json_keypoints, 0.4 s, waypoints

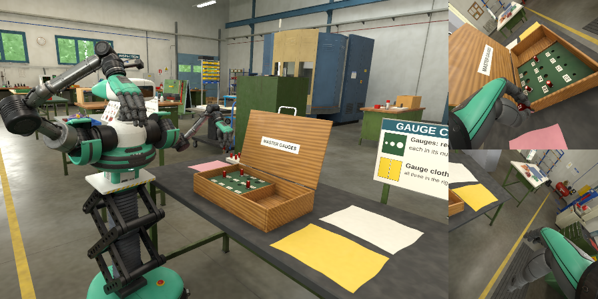R 470 -210 441, 0 0 -100, 100 0 0, 96, tips 15 -12 123, 21 106 124, 4 106 125, -13 107 122, -28 104 102. L 242 472 207, -1 0 -100, -100 3 1, 6, tips 15 -33 124, 24 -50 124, 5 -59 126, -10 -43 56, -22 -42 51. Base. Camera 1242 -667 573, -64 73 -25, 75 66 3
{"right": {"points": [470.0, -210.1, 561.0, 411.8, -210.1, 441.1, 527.8, -210.1, 441.0], "thumb": [14.9, -12.0, 123.1], "index": [21.1, 105.6, 124.2], "middle": [3.9, 106.3, 125.3], "ring": [-12.6, 106.7, 121.6], "little": [-28.2, 104.4, 102.2]}, "left": {"points": [242.4, 472.1, 327.1, 228.7, 472.5, 207.2, 254.9, 471.8, 207.1], "thumb": [15.1, -33.2, 123.7], "index": [23.5, -50.0, 124.3], "middle": [5.1, -58.7, 125.7], "ring": [-10.0, -42.6, 55.7], "little": [-21.8, -41.5, 51.0]}, "base": [0.0, 0.0, 0.000]}

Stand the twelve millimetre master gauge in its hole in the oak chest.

{"right": {"points": [469.9, -210.2, 561.1, 411.8, -210.2, 441.1, 527.8, -210.2, 441.1]}, "left": {"points": [333.0, 357.3, 304.8, 324.6, 362.0, 184.8, 342.3, 352.7, 184.8], "thumb": [14.5, -47.8, 118.8], "index": [23.0, -48.2, 123.5], "middle": [5.4, -47.1, 120.2], "ring": [-10.0, -42.7, 55.5], "little": [-21.4, -41.5, 51.0]}, "base": [-0.1, -0.1, 0.000]}
